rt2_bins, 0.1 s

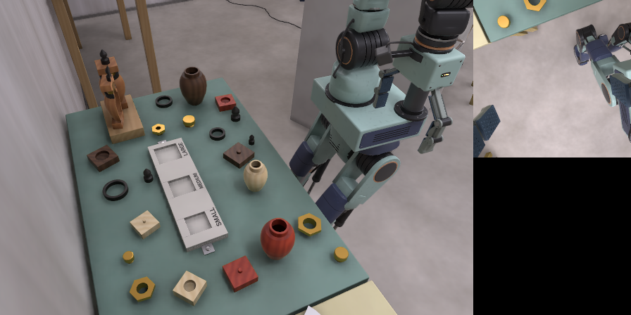R 146 322 1182, 0 0 -100, 0 -100 0, 138. Base. Camera 647 766 1673, -23 -67 -70, -95 32 0

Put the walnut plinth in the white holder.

0 128 128 128 128 128 128 0 139 139 131
